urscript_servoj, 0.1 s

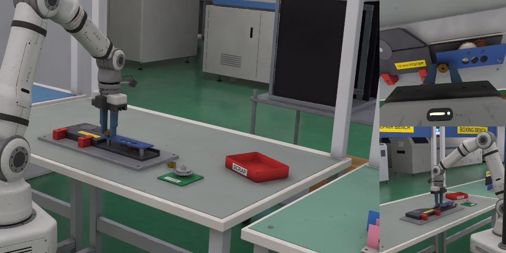R joints -26 15 112 0 54 -168, 469 201 69, -1 0 -100, 23 -97 0, 31. Torso joints 385. Camera -448 -1467 592, 57 78 -25, 81 -58 5
servoj([-0.4541, 0.2576, 1.9511, 0.0080, 0.9439, -2.9243])
rq_move(183)
set_torso([0.385])

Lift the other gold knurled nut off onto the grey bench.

servoj([-0.4527, 0.2574, 1.9488, 0.0123, 0.9479, -2.5764])
